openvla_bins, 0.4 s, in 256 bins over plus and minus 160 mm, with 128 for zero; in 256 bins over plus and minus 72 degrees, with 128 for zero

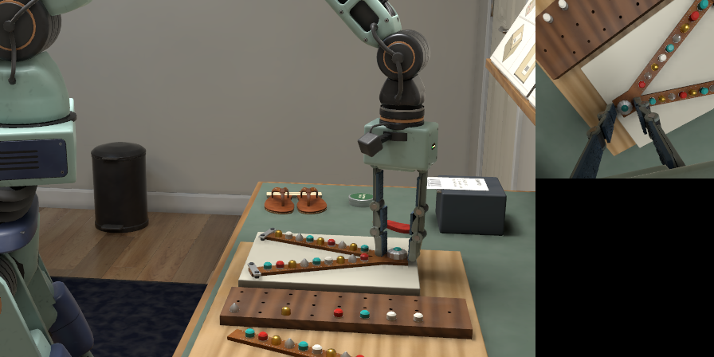R 194 96 1279, 1 96 26, -90 -10 41, 38. Base. Camera 498, 0 -96 -27

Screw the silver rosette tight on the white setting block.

128 127 128 127 52 107 69 128 128 128
